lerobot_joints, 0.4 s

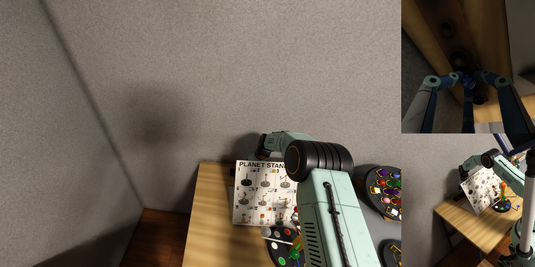R joints 3 53 69 11 47 -140, 634 0 32, 8 13 -99, -65 76 4, 23, tips 0 -19 147, 17 10 146, -17 10 146. Torso joints 288. Base. Camera 58 221 733, 79 10 -61, 12 -99 0
{"j1.pos": 2.9, "j2.pos": 52.9, "j3.pos": 69.0, "j4.pos": 10.8, "j5.pos": 47.0, "j6.pos": -140.4, "grip.pos": 16, "thumb_x.pos": 0.0, "thumb_y.pos": -19.1, "thumb_z.pos": 146.7, "index_x.pos": 17.0, "index_y.pos": 9.9, "index_z.pos": 146.3, "middle_x.pos": -17.3, "middle_y.pos": 10.5, "middle_z.pos": 146.4, "t1.pos": 287.8, "forward.pos": 0.0, "left.pos": 0.0, "turn_left.pos": 0.0}

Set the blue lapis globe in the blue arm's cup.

{"j1.pos": 3.0, "j2.pos": 45.7, "j3.pos": 69.1, "j4.pos": 9.1, "j5.pos": 54.5, "j6.pos": -134.0, "grip.pos": 6, "thumb_x.pos": 0.0, "thumb_y.pos": -14.8, "thumb_z.pos": 144.9, "index_x.pos": 13.3, "index_y.pos": 7.9, "index_z.pos": 144.5, "middle_x.pos": -12.9, "middle_y.pos": 7.4, "middle_z.pos": 144.4, "t1.pos": 287.9, "forward.pos": 0.1, "left.pos": 0.0, "turn_left.pos": 0.0}
